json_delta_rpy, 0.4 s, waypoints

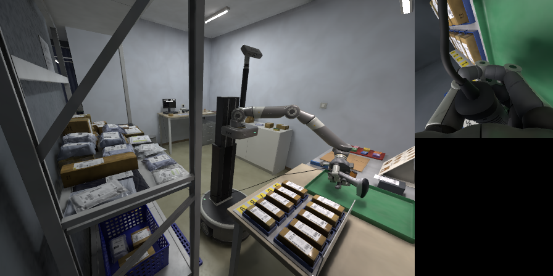R 777 79 937, 24 -82 -53, 28 58 -77, 0, tips 0 27 119, 30 -25 119, 0 20 178, -30 4 136. Base. Camera 946 -974 1434, -77 56 -31, 58 82 3

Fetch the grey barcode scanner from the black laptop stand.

{"arm": {"position": {"x": 0.1, "y": 0.2, "z": 0.5}, "rotation": {"roll": 0.2, "pitch": -0.1, "yaw": -0.1}, "thumb": {"thumb_x": 0.0, "thumb_y": 1.4, "thumb_z": -1.5}, "index": {"index_x": 0.0, "index_y": 0.2, "index_z": 0.0}, "middle": {"middle_x": 0.0, "middle_y": -1.4, "middle_z": -0.5}, "ring": {"ring_x": 0.0, "ring_y": 5.2, "ring_z": -1.6}}}
